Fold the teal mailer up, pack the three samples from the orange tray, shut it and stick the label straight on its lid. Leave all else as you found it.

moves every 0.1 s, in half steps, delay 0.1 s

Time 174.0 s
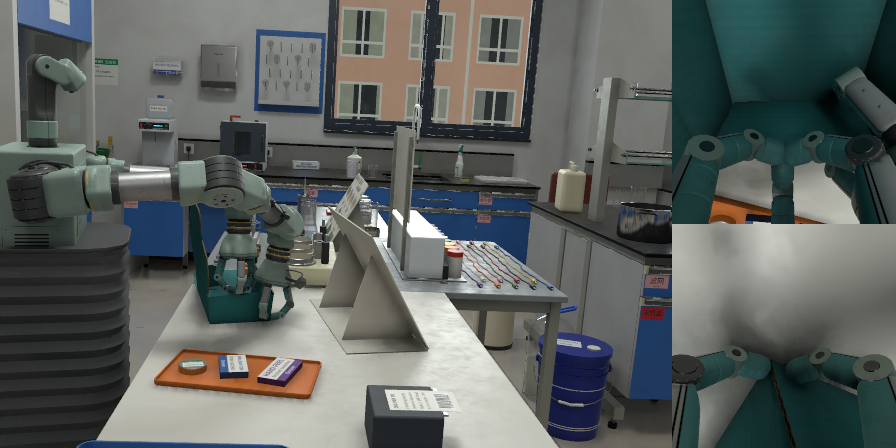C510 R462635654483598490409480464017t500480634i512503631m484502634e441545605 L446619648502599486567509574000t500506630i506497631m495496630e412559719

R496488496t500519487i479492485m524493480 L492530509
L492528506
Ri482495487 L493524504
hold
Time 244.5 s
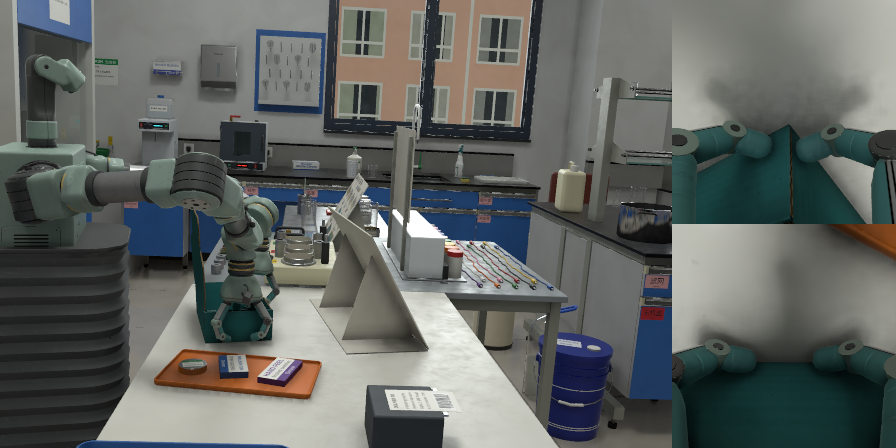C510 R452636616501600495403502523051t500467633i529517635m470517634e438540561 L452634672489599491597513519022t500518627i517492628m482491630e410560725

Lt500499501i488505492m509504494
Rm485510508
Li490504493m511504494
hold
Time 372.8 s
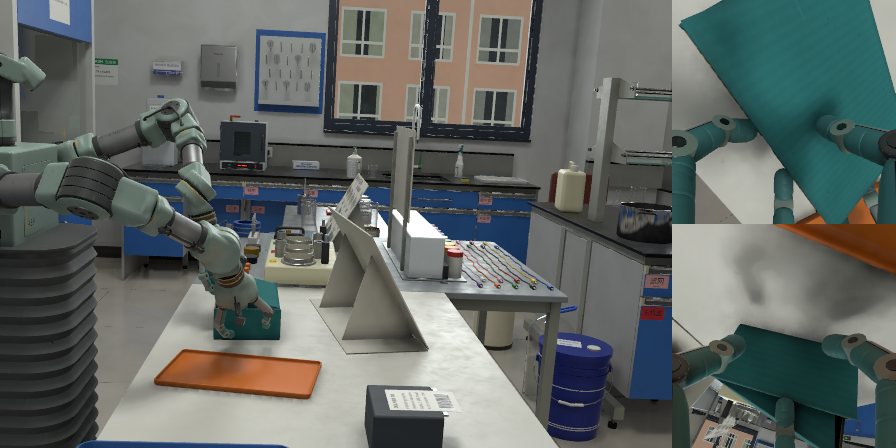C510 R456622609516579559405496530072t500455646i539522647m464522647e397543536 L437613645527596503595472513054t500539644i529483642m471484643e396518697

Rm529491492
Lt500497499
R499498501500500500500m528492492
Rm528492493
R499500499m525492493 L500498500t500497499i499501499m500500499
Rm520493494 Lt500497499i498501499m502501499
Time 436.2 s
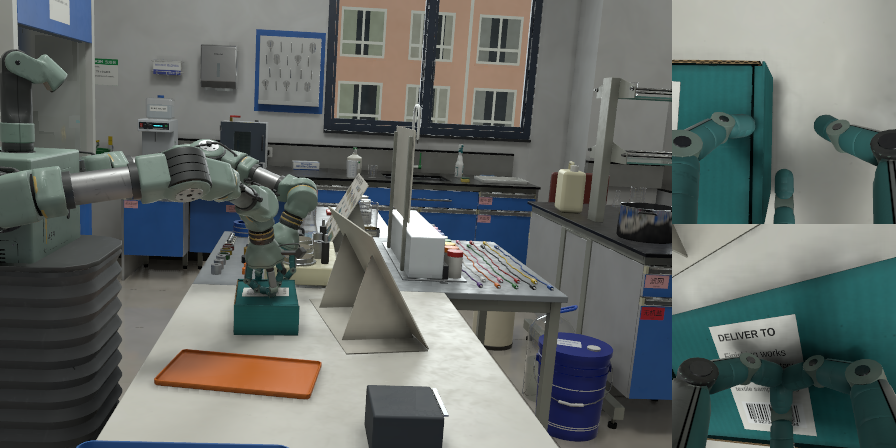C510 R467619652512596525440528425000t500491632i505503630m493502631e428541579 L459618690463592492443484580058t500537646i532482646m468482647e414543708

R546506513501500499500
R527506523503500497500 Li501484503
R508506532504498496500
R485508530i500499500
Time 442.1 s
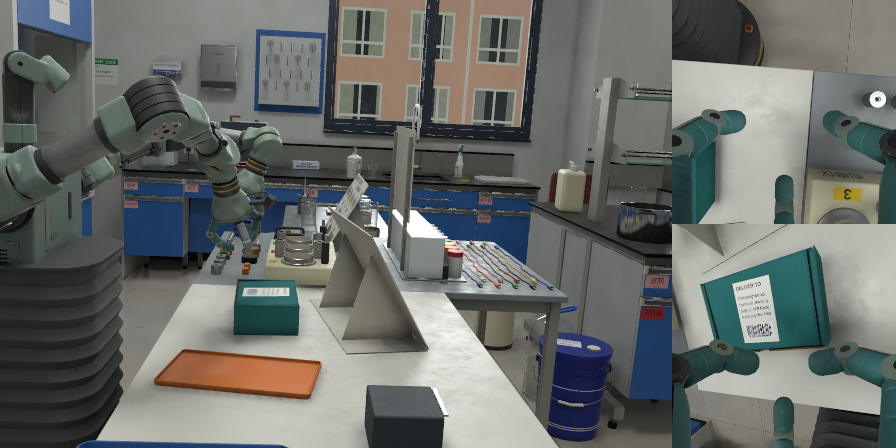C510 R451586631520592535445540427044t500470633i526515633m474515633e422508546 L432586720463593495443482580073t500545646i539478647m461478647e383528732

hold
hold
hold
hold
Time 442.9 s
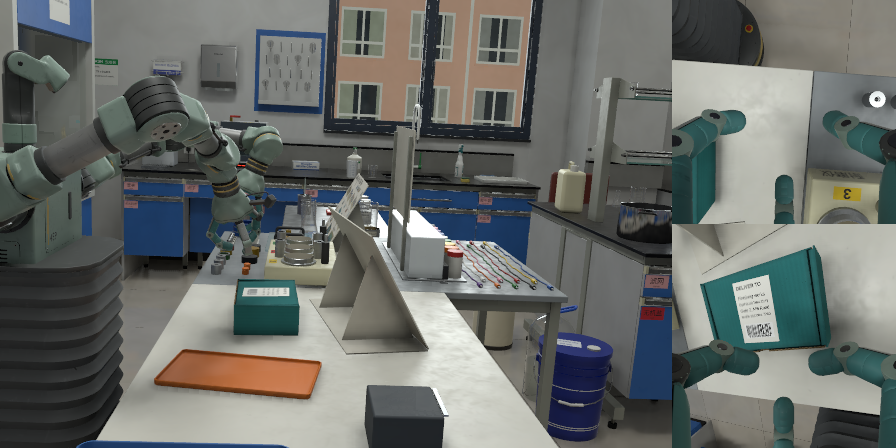C510 R451587631520592535445540427044t500470633i526515633m474515633e422508546 L432586720463593495443482580073t500545646i539478647m461478647e383527732

done
